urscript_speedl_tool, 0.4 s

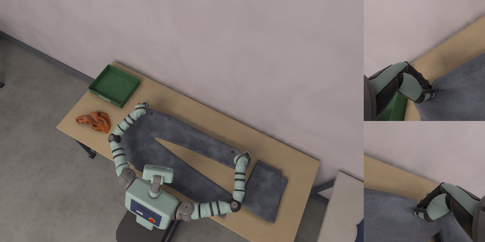R 491 1814 611, -5 98 21, 86 -6 51, 0, tips 16 23 104, 17 36 103, 4 34 103. L -247 1816 1002, 4 100 6, -7 6 -100, 0, tips 14 -19 104, 16 -30 101, 4 -32 102. Base. Camera 2741, 2 90 44, 100 -2 0

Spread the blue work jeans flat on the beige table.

speedl(in_tool([-0.019, -0.044, -0.040, -0.04, 0.03, 0.00]), a=5) # right
rq_move(255) # right
set_thumb([0.000, 0.000, 0.000]) # right
set_index([0.000, 0.000, 0.000]) # right
set_middle([0.000, 0.000, 0.000]) # right
speedl(in_tool([-0.019, 0.044, -0.039, 0.03, 0.00, 0.00]), a=5) # left
rq_move(255) # left
set_thumb([0.000, 0.000, 0.000]) # left
set_index([0.000, 0.000, 0.000]) # left
set_middle([0.000, 0.000, 0.000]) # left
set_base([0.000, 0.000, 0.000])
